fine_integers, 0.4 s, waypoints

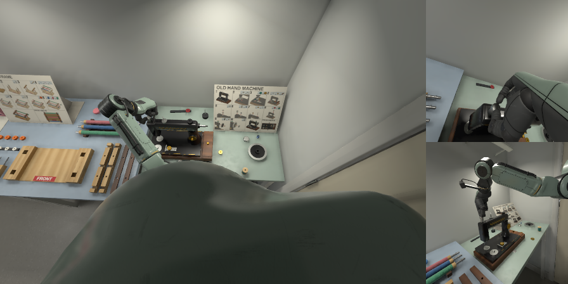R 691 94 266, 1 1 -100, 66 -75 0, 8, tips 21 36 129, 24 74 131, 8 54 76, -13 51 68. Base. Camera 88 -24 982, 43 -17 -88, -36 -93 0
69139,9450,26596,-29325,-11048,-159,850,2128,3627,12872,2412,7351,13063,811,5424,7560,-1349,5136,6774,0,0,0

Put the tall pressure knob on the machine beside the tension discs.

69228,9601,26495,-31380,-1706,11,0,2332,4339,12550,2531,6650,12739,813,5383,7582,-1344,5051,6821,12,0,2
